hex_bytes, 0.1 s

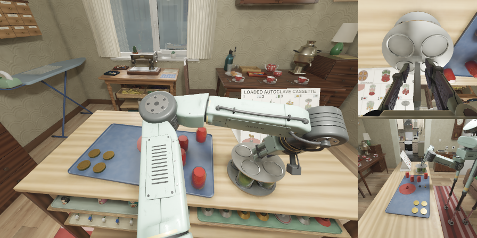R 311 403 356, 2 88 47, -100 0 4, 37. Base. Camera 558, 0 57 82, 100 0 0

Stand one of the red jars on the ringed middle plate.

8068096DB800800800B11800800800
